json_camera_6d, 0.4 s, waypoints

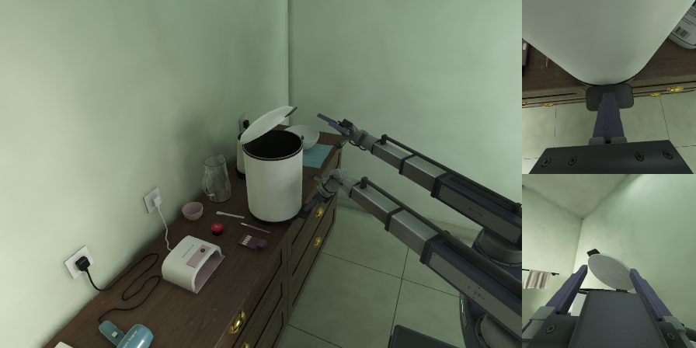R 273 -228 1416, -79 -26 -55, -38 -51 77, 80. L 202 149 1471, -42 58 70, 47 -52 71, 0. Camera 1020, -5 -82 -57
{"right": {"position": [0.273, -0.228, 1.416], "rotation": [0.483, -0.821, -0.304, -0.377, -0.508, 0.774], "gripper": 0.080}, "left": {"position": [0.202, 0.149, 1.471], "rotation": [-0.777, -0.627, 0.054, 0.468, -0.519, 0.715], "gripper": 0.000}}

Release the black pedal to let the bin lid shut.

{"right": {"position": [0.273, -0.228, 1.416], "rotation": [0.482, -0.821, -0.305, -0.376, -0.509, 0.774], "gripper": 0.080}, "left": {"position": [0.207, 0.143, 1.460], "rotation": [-0.744, -0.668, -0.001, 0.468, -0.522, 0.713], "gripper": 0.040}}
